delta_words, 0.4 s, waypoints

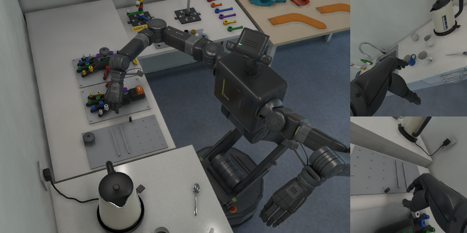R -218 1318 1080, -1 100 -4, -21 -4 -98, 12, tips 15 28 124, 15 66 125, 6 43 72, -9 39 64, -21 39 58. L 356 1052 480, 0 100 0, 83 0 55, 96, tips 15 12 123, 21 -106 124, 4 -106 125, -13 -107 122, -28 -104 102. Base. Camera 2250, 3 78 62, 100 -4 0

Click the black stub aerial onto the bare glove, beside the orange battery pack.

R right 51 down 21 near 15 ccw 2 open 1t500500500i500500500m500500503r499502503l500500501 L right 0 B500500500
